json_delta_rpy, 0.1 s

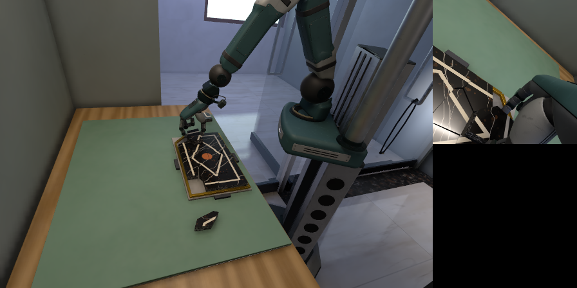R 467 165 58, -15 -6 -99, 92 35 -16, 31, tips 14 14 124, 15 76 125, 6 45 63. Base. Camera 261 866 515, 13 -82 -56, -97 -23 11

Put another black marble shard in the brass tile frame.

{"arm": {"position": {"x": -0.1, "y": -0.6, "z": -3.4}, "grip": 0.16}}
